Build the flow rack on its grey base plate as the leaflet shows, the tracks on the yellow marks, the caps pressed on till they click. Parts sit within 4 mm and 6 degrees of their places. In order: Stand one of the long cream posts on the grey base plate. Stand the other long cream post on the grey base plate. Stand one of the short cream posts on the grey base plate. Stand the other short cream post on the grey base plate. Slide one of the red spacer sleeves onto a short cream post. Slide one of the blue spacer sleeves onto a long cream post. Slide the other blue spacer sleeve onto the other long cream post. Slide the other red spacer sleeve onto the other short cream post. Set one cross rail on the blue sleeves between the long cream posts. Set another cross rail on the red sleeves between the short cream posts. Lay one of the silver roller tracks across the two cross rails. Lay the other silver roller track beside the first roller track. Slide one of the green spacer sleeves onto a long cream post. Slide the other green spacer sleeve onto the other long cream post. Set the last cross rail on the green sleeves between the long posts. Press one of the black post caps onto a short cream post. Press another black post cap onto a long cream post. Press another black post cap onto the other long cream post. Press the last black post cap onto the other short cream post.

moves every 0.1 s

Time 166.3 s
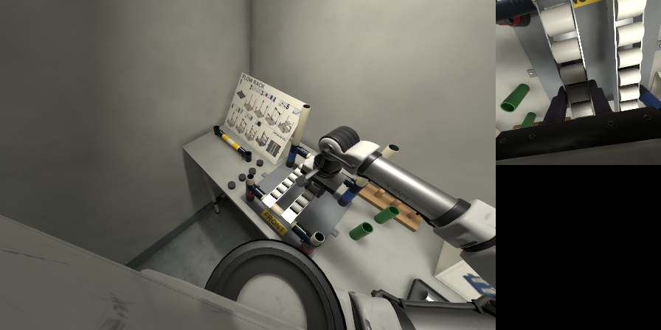C551 R555620326507600505432501573035e593559243

R500505500
R500505500
R500504500
R501504500
R501504500
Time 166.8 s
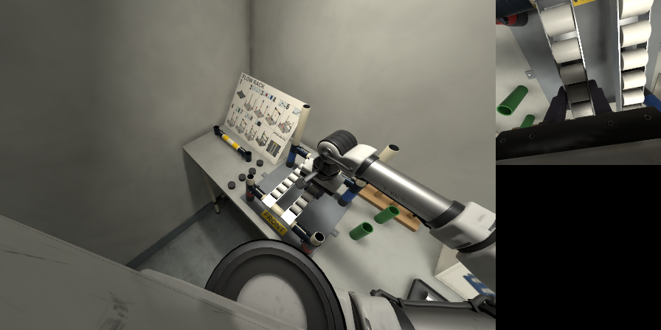C551 R555623326507600505432501573035e594560243

R500504500
R500504500
R500505500
R500504501
hold
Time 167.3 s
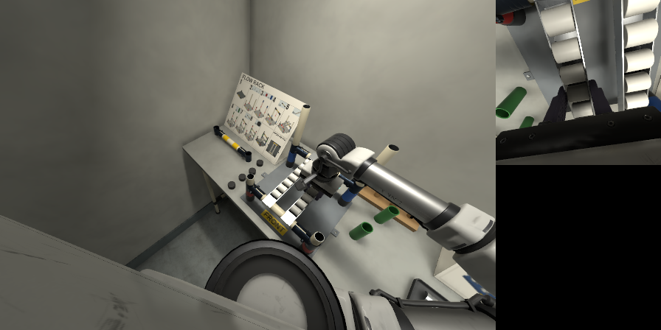C551 R556625326507600506432501573035e594561244

R500500500
hold
hold
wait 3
R500500500500500500522
hold
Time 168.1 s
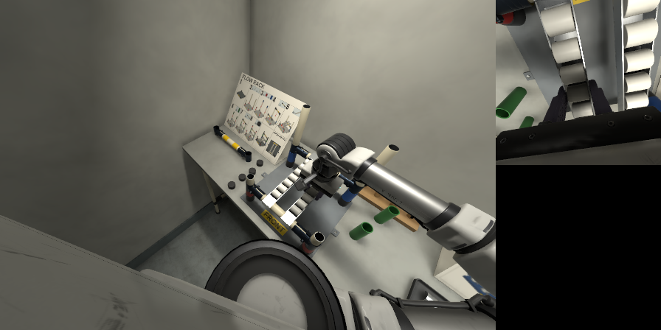C551 R556625326507600506432501573035e594561243

hold
hold
hold
hold
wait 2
R500486499
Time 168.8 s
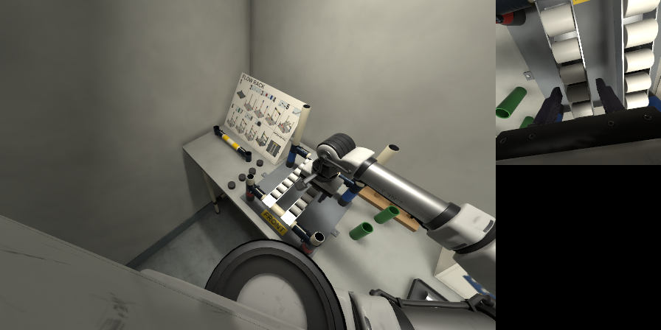C551 R556625326507600506432501573057e594561243

R500471497
R504461494498502502500
R510459490496504505497
R518459485493505507500
R526462481492506509500
